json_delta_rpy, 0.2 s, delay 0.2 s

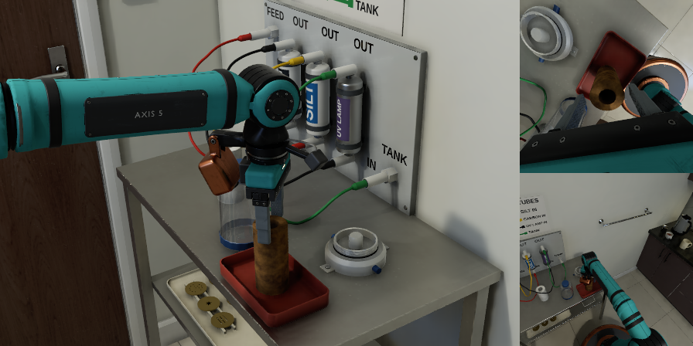R 502 54 133, 0 0 -100, -57 -82 0, 78. Camera 182 -844 719, 29 84 -46, 94 -34 -4

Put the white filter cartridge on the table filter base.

{"arm": {"position": {"x": 6.2, "y": 42.8, "z": 11.1}, "rotation": {"roll": 3.2, "pitch": 4.1, "yaw": -2.0}, "grip": 0.73}}
